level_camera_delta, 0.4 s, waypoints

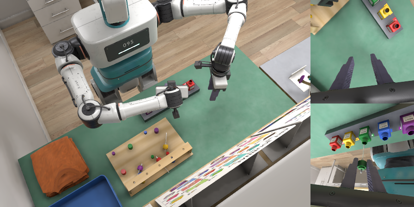R 38 1011 632, -2 74 67, -100 0 -3, 23. L 220 982 575, 0 100 0, -3 0 100, 45. Base. Camera 1178, -3 88 47, 100 3 0

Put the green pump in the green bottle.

R499545499501500500477 L500500500 B500500500
